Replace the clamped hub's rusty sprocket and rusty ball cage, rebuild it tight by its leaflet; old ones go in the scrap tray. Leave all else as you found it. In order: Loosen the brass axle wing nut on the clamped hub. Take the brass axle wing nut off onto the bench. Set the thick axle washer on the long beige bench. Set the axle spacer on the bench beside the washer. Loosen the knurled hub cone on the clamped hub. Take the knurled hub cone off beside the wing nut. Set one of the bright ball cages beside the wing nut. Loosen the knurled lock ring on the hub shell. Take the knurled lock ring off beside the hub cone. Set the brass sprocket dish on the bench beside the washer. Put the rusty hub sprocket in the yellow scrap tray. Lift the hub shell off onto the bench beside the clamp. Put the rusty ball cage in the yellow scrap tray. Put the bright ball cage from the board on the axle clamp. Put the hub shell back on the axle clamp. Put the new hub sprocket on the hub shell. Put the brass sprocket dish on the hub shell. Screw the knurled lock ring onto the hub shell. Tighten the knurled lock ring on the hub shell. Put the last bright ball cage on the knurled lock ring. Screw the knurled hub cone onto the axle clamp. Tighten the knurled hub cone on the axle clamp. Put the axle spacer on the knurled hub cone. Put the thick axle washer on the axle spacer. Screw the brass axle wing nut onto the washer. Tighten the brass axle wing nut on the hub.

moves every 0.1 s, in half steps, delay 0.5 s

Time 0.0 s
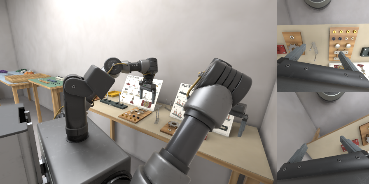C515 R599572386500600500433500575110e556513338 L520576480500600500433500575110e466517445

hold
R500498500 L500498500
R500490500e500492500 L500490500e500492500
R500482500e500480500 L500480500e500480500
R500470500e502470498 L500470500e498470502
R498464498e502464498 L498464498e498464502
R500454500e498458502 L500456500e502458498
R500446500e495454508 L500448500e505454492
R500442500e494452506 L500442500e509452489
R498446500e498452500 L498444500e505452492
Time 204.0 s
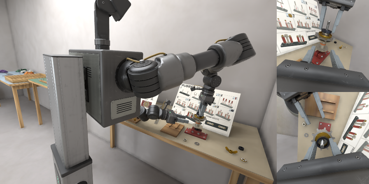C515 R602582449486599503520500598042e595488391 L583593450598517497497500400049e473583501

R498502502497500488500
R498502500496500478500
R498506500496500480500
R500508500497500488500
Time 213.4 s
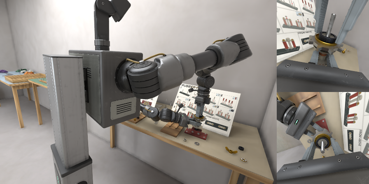C515 R601584449500600500567500575051e594488393 L604598448598517493492500400024e485579493

hold
R500500500500542500500
R500500500500586500500
R500500500500610500500
R500500500500610500500
R500500500500610500500
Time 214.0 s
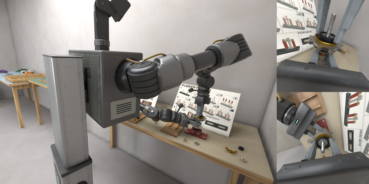C515 R601584449500600500566500575041e594488393 L604598448598517493493500400024e486578493

R500500500500610500500e506518494
R500500500500610500500e504512496
R500500500500610500500e500498500
R500500500500610500500
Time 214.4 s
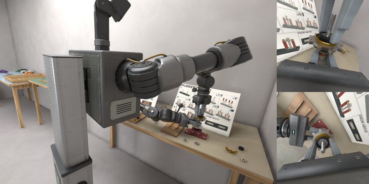C515 R601584449500600500593500537041e596491392 L604598448598517493492500400024e485579493

R498500500500610500500e498494502
R498500500500610500500
R498500502500610500500e500502502
R500500502500610500500e498496504
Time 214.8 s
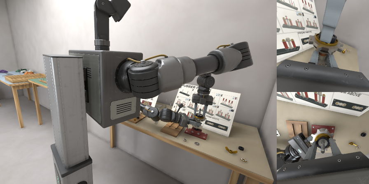C515 R601584449500600500588500453041e597495391 L604598448598517493492500400024e485578492

R500500502500610500500
R498500502500612500500e498496504
R498500502500610502500
R498500502500610502500e500502502
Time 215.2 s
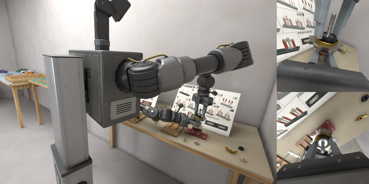C515 R601584449500600500540500408041e597495391 L604598448598517493492500400024e485579492

R498500502500612502500e498496504
R498500502500612500500
R498500502500610500500e500500502
R500500502500610502500e500500500
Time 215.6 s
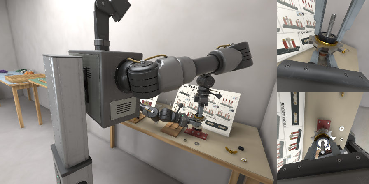C515 R601584449500600500456500410041e597494391 L604598448598517493493500400024e485579492

R500500502502610502500e500500500
R500500502500610500500e500500498
R500500502500610500500
R500500502500610500500e502508500
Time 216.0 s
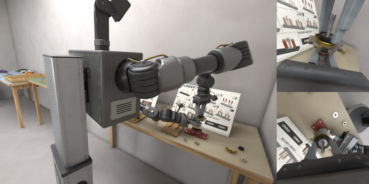C515 R601584448500600500410500457041e597494391 L604598448598517493493500400024e485579493

R500500502502602500510
R500500502502568500500
hold
hold
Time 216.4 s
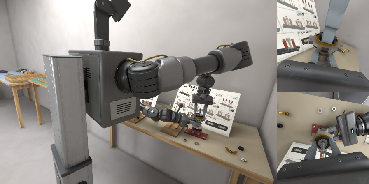C515 R601584448500600500409500541041e597495391 L604598448598517493493500400024e485579492

R500500500500492500500
R500500500500454500500
R500500500500412500500
R500500500500386500500e494480506
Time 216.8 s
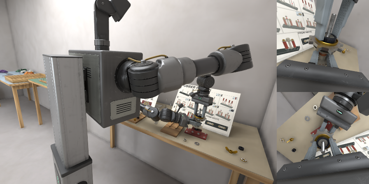C515 R601584449500600500446500584048e598497391 L604598448598517493493500400024e485578492

R500500500500382500500
R500498500500380500500e492474505
R500500498500380500500
R500500500500380500500
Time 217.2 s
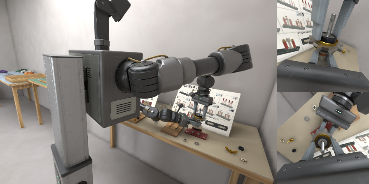C515 R601584449500600500431500572051e597496391 L604598448598517493493500400024e485578492

R500500500500380500500e489476507
R500500500502380500500e494484504
R500498500502380500500
R500500500500380500500e502504498
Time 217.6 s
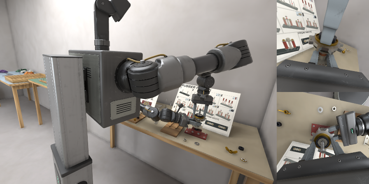C515 R601585449500600500400500509051e596493392 L604598448598517493493500400024e486578492

R500500500500380498500
R500502500500380498500e502504498
R500500500500380500500
R500500498500380500500e502504498
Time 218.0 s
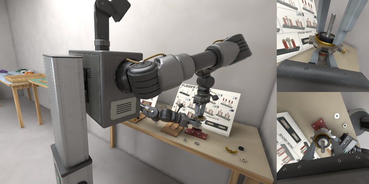C515 R601585449499600500433500426051e594488393 L604598448598517493492500400024e486579492

R500498500500380500500
R500500500500382500500e502504496
R500498500500382500500
R500500500500380500500e500500498
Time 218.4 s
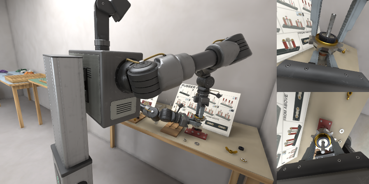C515 R601585449500600500500500400051e594488393 L604598448598517493492500400024e486578492

R500500500500380500500e500500500
R500500500500380500500
R500500500500382500500e502502496
R500500500500380500500
